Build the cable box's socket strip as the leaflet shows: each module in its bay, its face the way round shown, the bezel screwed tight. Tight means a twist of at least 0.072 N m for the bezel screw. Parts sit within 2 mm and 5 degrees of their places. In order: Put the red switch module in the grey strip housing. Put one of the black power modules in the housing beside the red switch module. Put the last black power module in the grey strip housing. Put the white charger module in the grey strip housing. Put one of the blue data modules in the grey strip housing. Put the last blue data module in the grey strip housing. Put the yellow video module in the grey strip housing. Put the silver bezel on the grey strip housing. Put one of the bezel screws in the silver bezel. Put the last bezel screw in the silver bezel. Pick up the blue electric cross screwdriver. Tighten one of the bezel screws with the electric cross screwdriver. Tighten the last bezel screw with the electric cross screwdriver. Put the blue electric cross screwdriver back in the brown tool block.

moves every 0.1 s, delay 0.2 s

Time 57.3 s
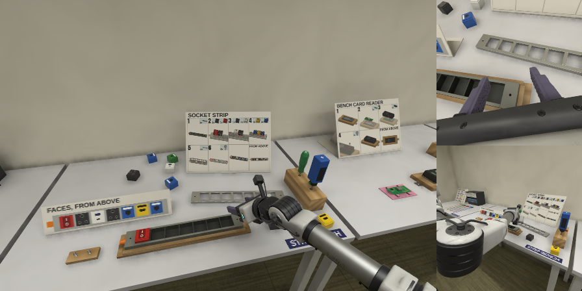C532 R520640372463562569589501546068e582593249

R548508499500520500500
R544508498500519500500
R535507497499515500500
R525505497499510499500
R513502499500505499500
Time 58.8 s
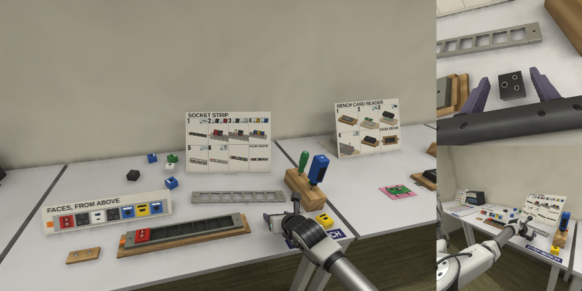C532 R549653369492562578599500511068e579608236

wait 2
R500500500500500500460
R500501500500500500460
R500501500500500500460
hold
R500500500500500500460
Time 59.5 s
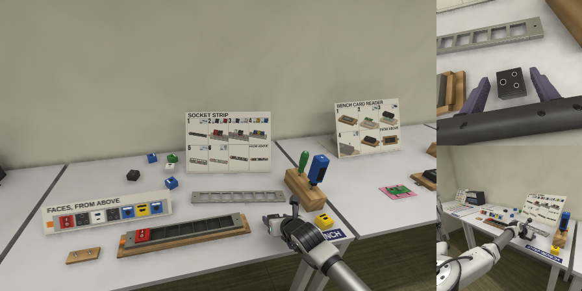C532 R549655369492562578599500511066e579609237

R500500500500500500460
R500500500500500500490
R500500500500500500490
R500500500500500500490
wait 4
R500490500e503490501
R500478500500501500500
R498464501500505500500
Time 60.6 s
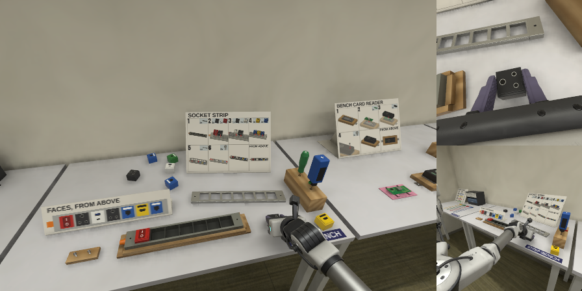C532 R549655369492562578599500511043e579608237

R496456502500509500500
R496459503500509500500e503487509
R497469502500507500500
R499483501500504500500
hold
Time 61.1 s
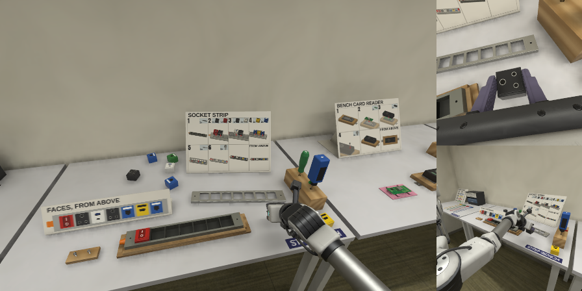C532 R547637370500563578600500500043e581601240

hold
hold
B500501500
B501504500
B502508500
B502513500
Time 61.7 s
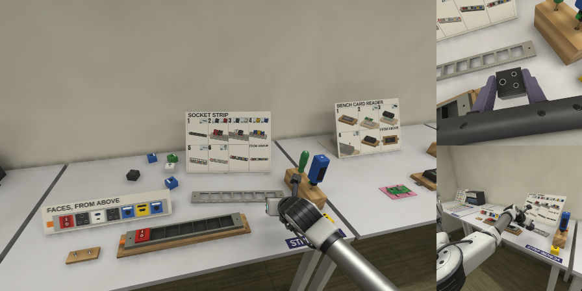C532 R547634370502563578600500498043e580601240

B503518500
B503522500
B504526500
B504529500
B505533500
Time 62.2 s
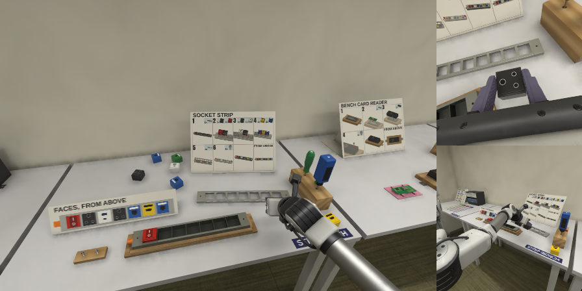C532 R547634370502563578600500498043e579601240

B506536500
B507539500
B507541500
B507543500
B507545500
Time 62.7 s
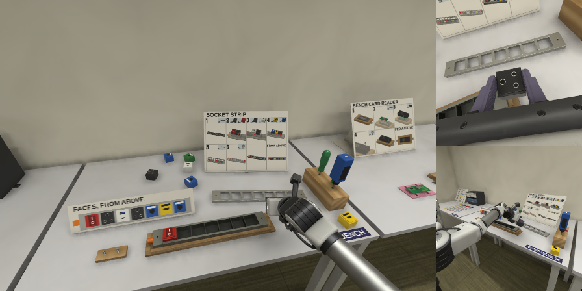C532 R547634370502563578600500498043e579601240

B507546500
B507547500
B507547500
B508547500
B508547500
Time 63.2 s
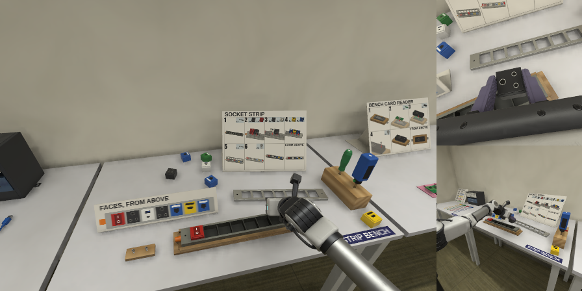C532 R547634370502563578600500498043e578601240

B507546500
B507544500
B507542500
B506540500
B506537500
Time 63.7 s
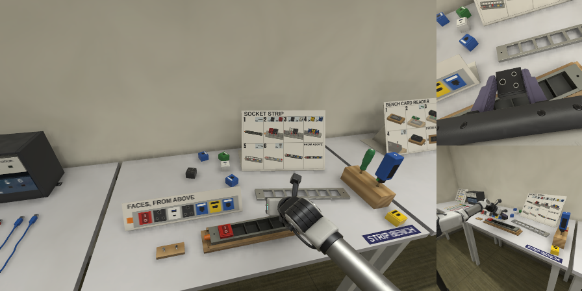C532 R547634370502562578600500498043e579601240

B505534500
B505531500
B504528500
B504524500
B503519500
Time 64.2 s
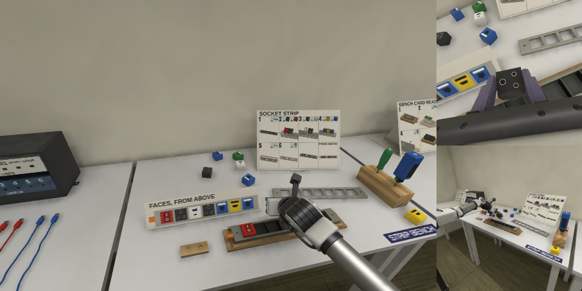C532 R547634370502563578600500498043e579601240

B503514500
B502510500
B501506500
hold
hold
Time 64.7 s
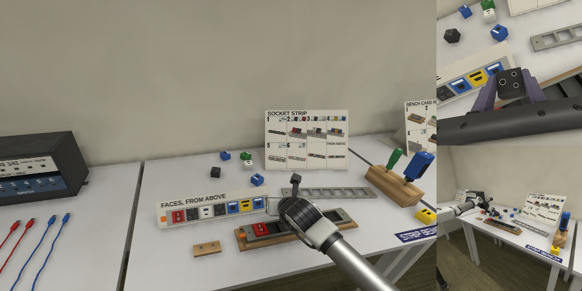C532 R547634370502563578600500498043e581601240

hold
hold
hold
R501487498500503500500
R502472496500506500500
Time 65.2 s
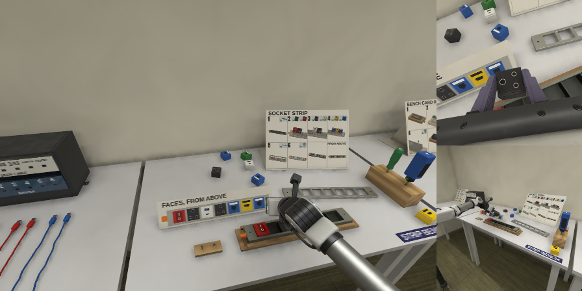C532 R547634370502563578600500498043e581601240

R502459491500511500500
R502454487500515500500
R501454485500517500500e503473507
R500458485500518500500
R497464487500519500500
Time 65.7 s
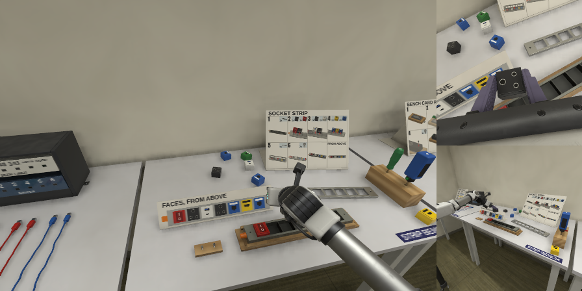C532 R548617366515562577598500481043e582592242

R494470490500519500500
R491477494500519500500
R489483497500519499500
R487489501500519499500
R487495503499519500500
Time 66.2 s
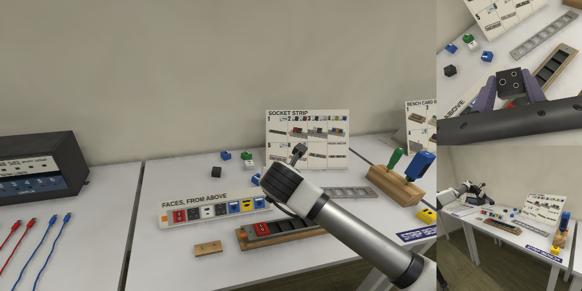C532 R545602361538562568587501451043e581579255

R488501504499519500500e485476543
R489507504500519500500e483470538
R492513503500519499500e482472535
R495520501500519500500e481478532
R501529499500519500500e482481527
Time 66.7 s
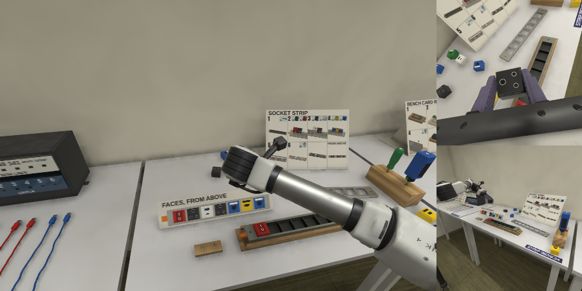C532 R539601362559562552566500425043e574567276

R506537497500518500500e484483522
R511544494500517500500e486490519
R515547492500517500500e488495517
R517549491500516500500e492505515
R517547491500514501500e492505514
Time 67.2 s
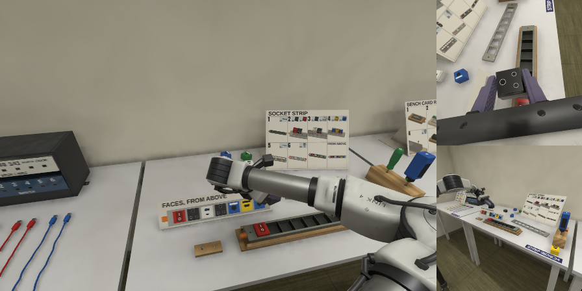C532 R542619361572562531539500408043e567561287

R513540493500511501500e494508512
R508528495500508500500
R503516497
hold
R500500500
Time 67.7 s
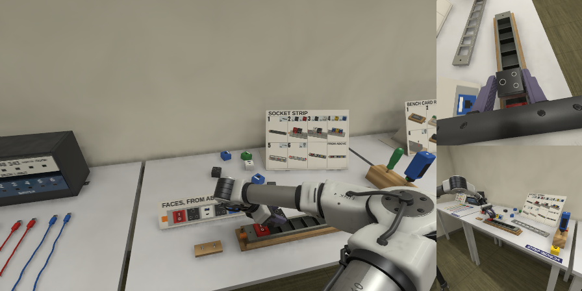C532 R548639357577562515519500402043e564565292

hold
hold
R498505501499500501500
R496510502
R497514502
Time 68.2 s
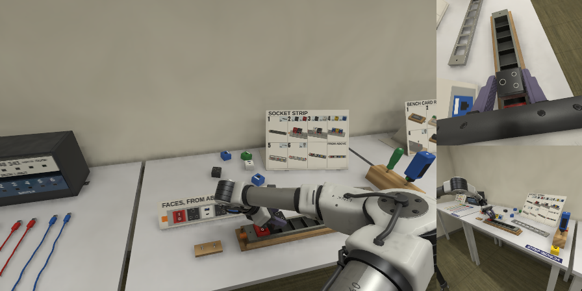C532 R549639357577562515519500402043e564566293

R499514501
R500510500
hold
hold
hold
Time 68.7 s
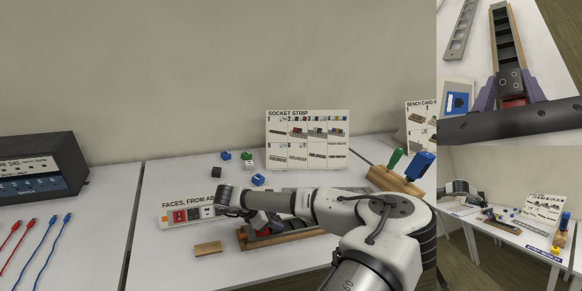C532 R548645358576563515519500402043e564569295

hold
R500500501
R499502501500499499500
R499504500
R500506500
R501506500
R500506500
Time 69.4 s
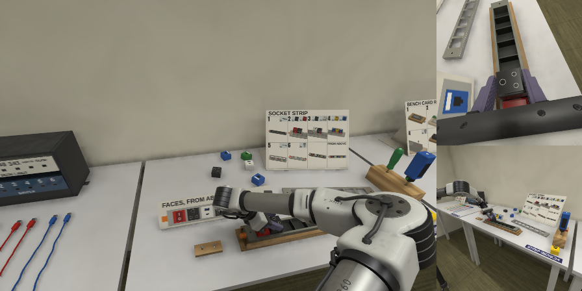C532 R547647358577562515520499402043e564570295

R499506500
R500506500
R500506500
R500506500
R500505500
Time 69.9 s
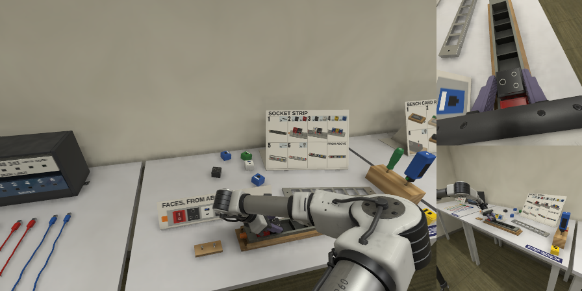C532 R547650358577562515520500402043e563572296

R500503500
hold
hold
hold
R500500500500500500515
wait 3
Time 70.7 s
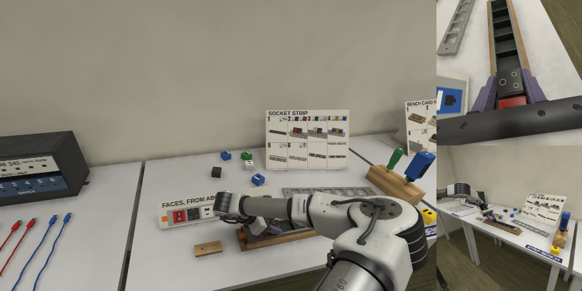C532 R547651358577562515520499402043e563573296

hold
hold
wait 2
R500488500
R499476502500499500510
R493469513500494500500
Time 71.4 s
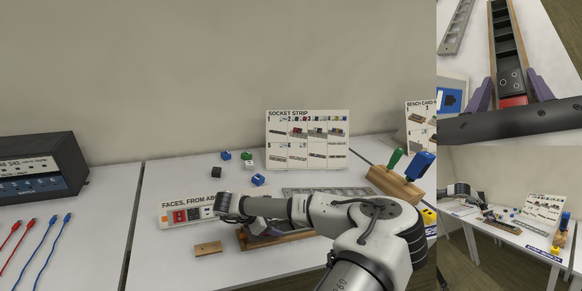C532 R547650358577562515520499402058e563572296

R485469526501488500500
R479472537501484499500
R478475542500482499500
R476480546500482499500
R476483547501482500500
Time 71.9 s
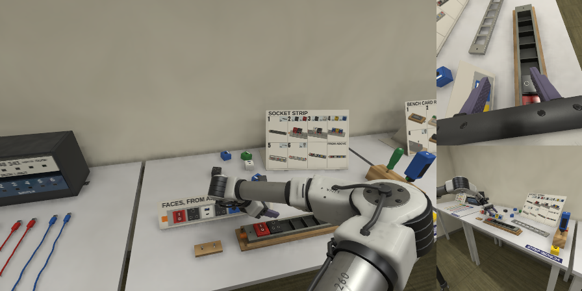C532 R540635371573561531540500408068e560563298

R475487548501482500500
R476490549501482499500
R475494549501482499500
R475497549501482500500
R474501549501482500500e485506515
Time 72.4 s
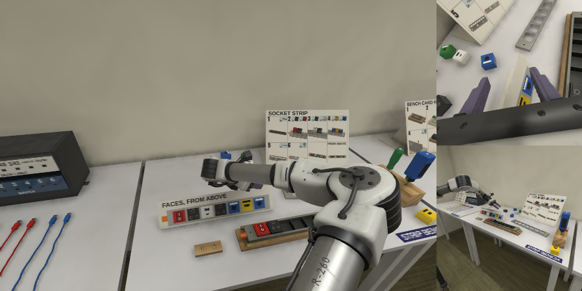C532 R528629396561560552566499424068e553562305

R473503548501482500500
R471507547501482500500
R470510545501481500500
R468515543501481500500
R467519540501481500500
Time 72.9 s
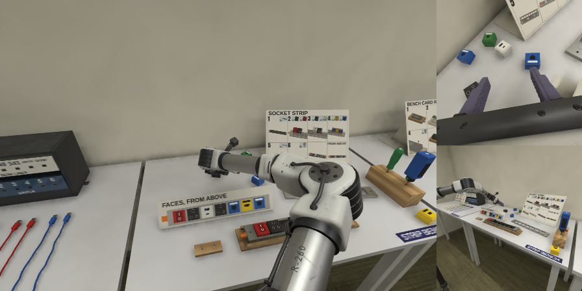C532 R514630420542560569586500448068e545567313

R466524536501481500500e482520515
R469526530501482500500
R477524521501485500500
R486522511501489500500
R494514504
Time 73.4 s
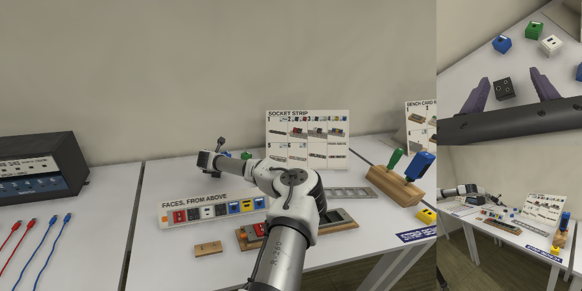C532 R499641437519559579597499476068e537577320

R498506501500498501500
hold
hold
hold
hold
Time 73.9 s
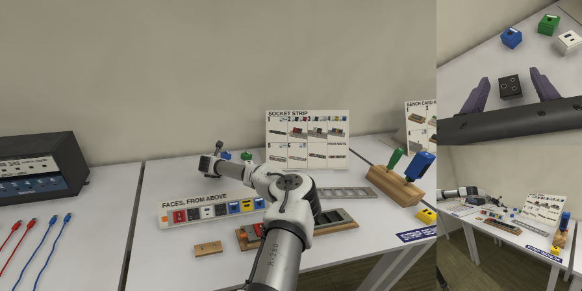C532 R497644438515558580598500482068e537580321

R497512505500498499500
R495523509500497499500
R495528508
R498522503
R500512500
hold
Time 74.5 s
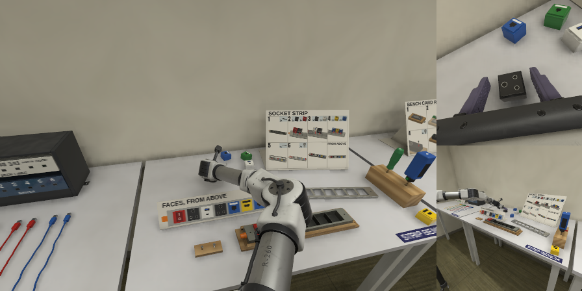C532 R496654441513558580599499484068e533586322

hold
R500500500500500500460
R500500500500500500460
R500499500500500500460
hold
R500500500500500500460
R500500500500500500460
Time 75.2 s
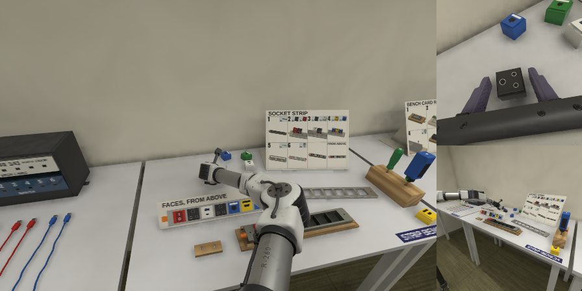C532 R496655441513558580599499484049e533587322

R500500500500500500490
R500500500500500500490
R500500500500500500490
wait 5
R500491500e501490500
R502481498500501500500
R514473488500506500500
R528473476500511500500
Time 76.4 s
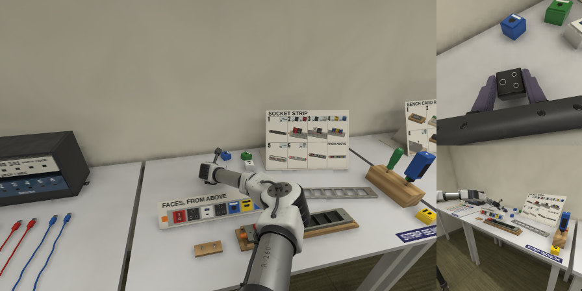C532 R496652441513558580599499484043e534584322

R536474469500515500500
R537475467500516500500e523476483
R536476467500516500500
R537477465499516500500
R537478464499517500500
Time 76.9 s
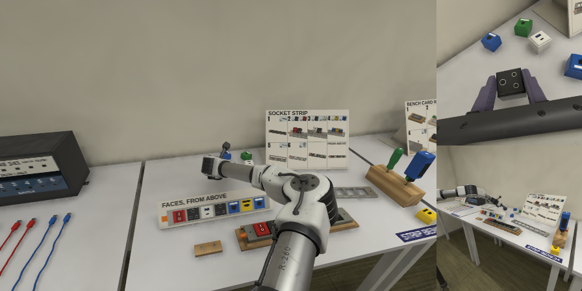C532 R510639428530558576593500464043e545573314

R537479463500517500500
R536480463500517500500e516480481
R536482462500517500500e514480481
R537484461500518500500
R538488460500518500500
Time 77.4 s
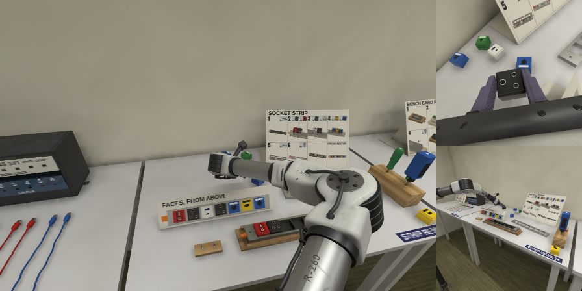C532 R528629409549558565580500439043e554563304

R538491459499518500500
R538495459499518499500
R538501459500518500500
R538507459500518500500e513497482
R537513460500518500500
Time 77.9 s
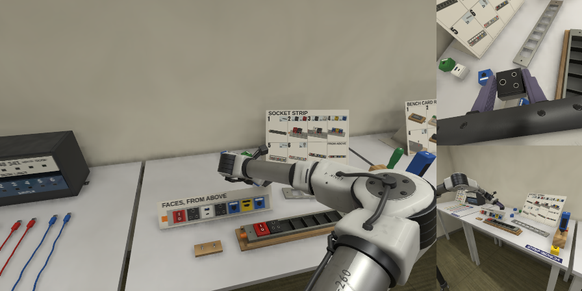C532 R547624389566558547558500418043e562559293

R536518462499517499500
R534525464499517500500
R532527468500516500500
R526524474500514500500
R518518482500510500500
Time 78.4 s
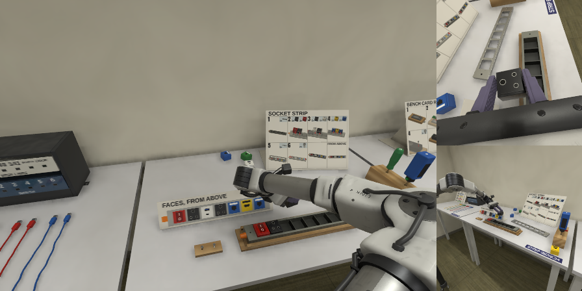C532 R565633369577559525531500405043e568563286

R508510491
hold
R500500500
R500500500
hold
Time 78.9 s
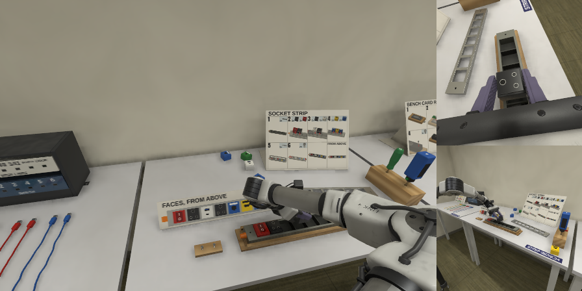C532 R571639363580558516520500402043e569566285

R500504500
R501511499
R501515499
R500515500
R500510500500500499500
R500505500
hold
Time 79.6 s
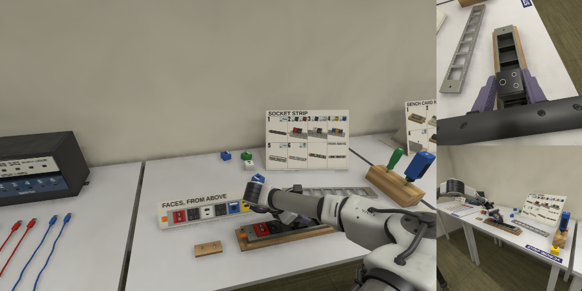C532 R571645363580558516520500402043e569569286

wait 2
R500500500
R500501500500500501500
R500502500
R500504500
R500506500
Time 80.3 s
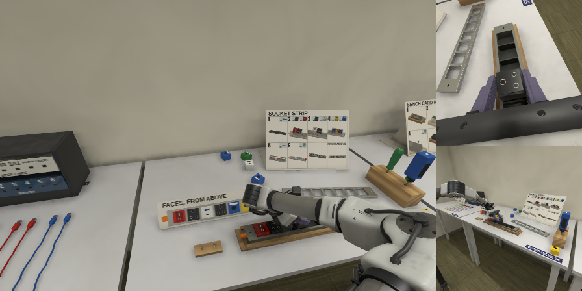C532 R571646363580558516520500402043e569570286

R500506500
R500506500
R500506500
R500506500
R499506500
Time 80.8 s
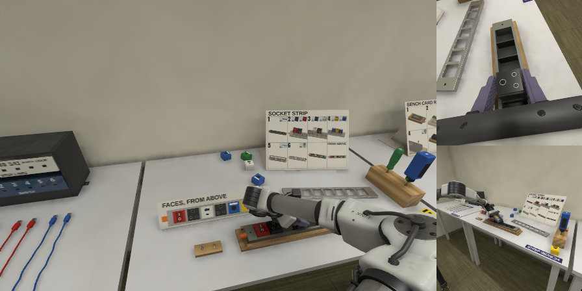C532 R571648363580559516520500402043e569572287

R499506500
R500505500
R500503500
hold
hold
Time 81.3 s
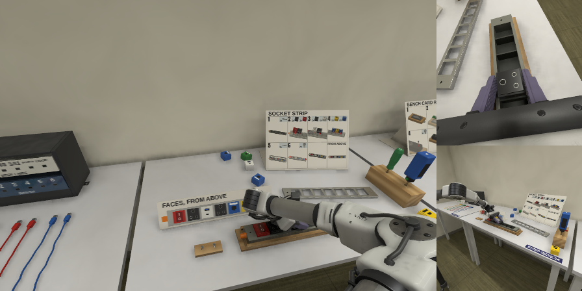C532 R571651363580559516520500402043e569573287

hold
R500500500500500500515
hold
hold
hold
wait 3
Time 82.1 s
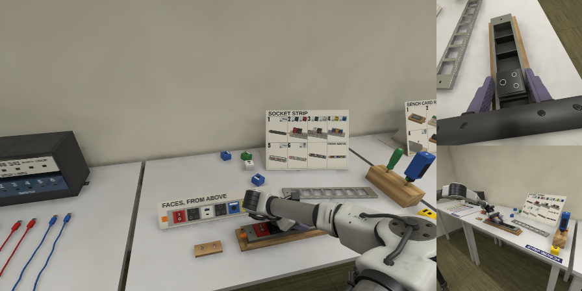C532 R571651363579559516520500402058e569573287

hold
R500488500
R499476501500500500510
R493467504500501501500
R485467509499503501500
R475471513499504501500
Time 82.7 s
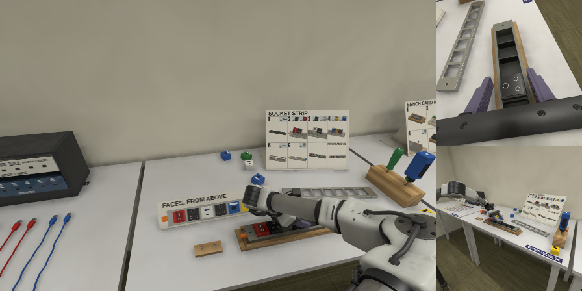C532 R570644363579559516520500402067e569569286

R469478514499504501500
R471485512500503501500
R478491509500502501500
R487497505
hold
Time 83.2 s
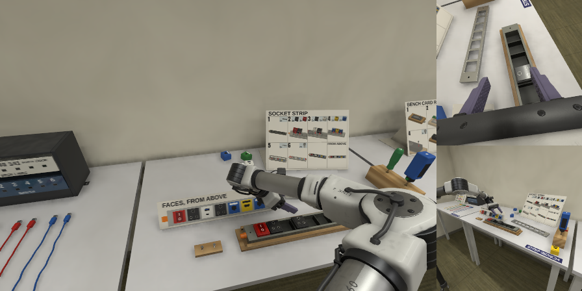C532 R557633369579561511514499401068e563566295

R500500500
hold
hold
B503499500
B511495500
B523490500
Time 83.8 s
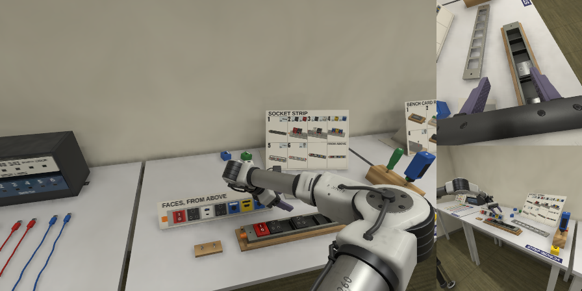C532 R556633370579561511514499401068e562566296

B536484499
B547480499
B555477499
B560475500
B562474499
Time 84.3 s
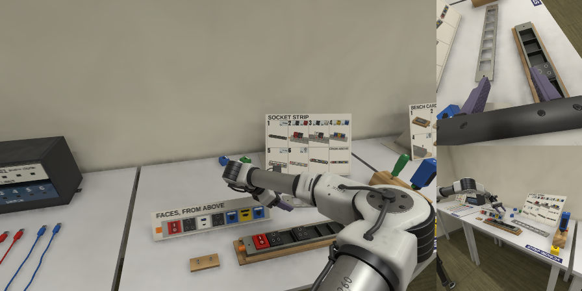C532 R556633370579561511514499401068e563566299

B561474499
B557476499
B550479500
B541483500
B529487499
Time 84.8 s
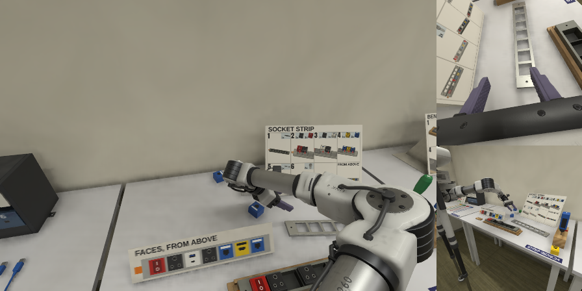C532 R556633369579561510514499401068e563566298

B517493499
hold
hold
hold
hold
